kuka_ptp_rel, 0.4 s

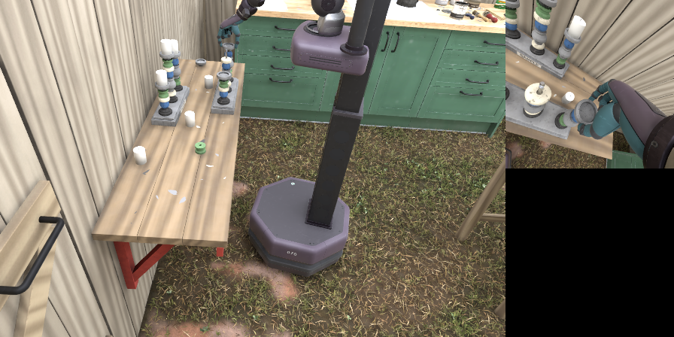R joints -8 58 -48 117 -63 -57 54, 474 -164 1012, 0 1 -100, 99 12 0, 34, tips 15 12 124, 15 78 125, 6 45 63, -10 41 57, -22 41 51. Torso joints 878. Base. Camera -2 1367 1625, 16 -75 -64, -97 -25 6

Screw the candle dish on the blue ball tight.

PTP_REL {A1 -12.75, A2 -2.42, A3 3.77, A4 0.72, A5 28.06, A6 37.93, A7 23.95}
GRIP(19.5)
SET_ring({ring_x -0.3, ring_y 1.2, ring_z -0.7})
SET_torso({t1 1.2})
